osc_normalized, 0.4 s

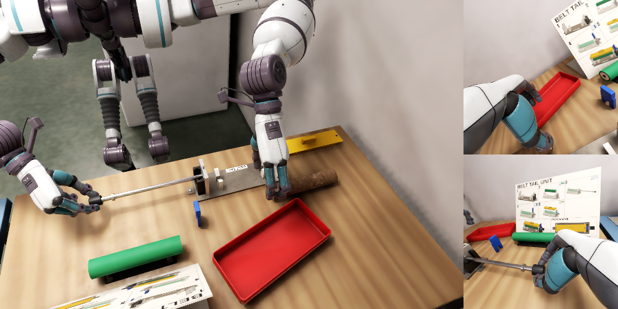R 704 -54 64, -4 64 -76, 100 6 0, 9, tips 22 37 153, 24 77 155, 9 55 80. L 783 387 133, 7 1 -100, -100 -5 -7, 82, tips 21 -7 153, 29 -109 155, 5 -109 155. Base. Camera 1180 175 717, -63 19 -75, 25 97 3

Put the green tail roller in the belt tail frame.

[0.000, 0.000, 0.000, 0.000, 0.000, 0.000, 1.00, 0.000, 0.000, 0.000, 0.000, 0.000, 0.000, 0.000, 0.000, 0.000, 0.115, -0.575, -0.020, 0.004, -0.064, 0.007, -0.38, 0.000, 0.000, 0.000, 0.000, 0.000, 0.000, 0.000, 0.000, 0.000, 0.000, 0.000, 0.000]
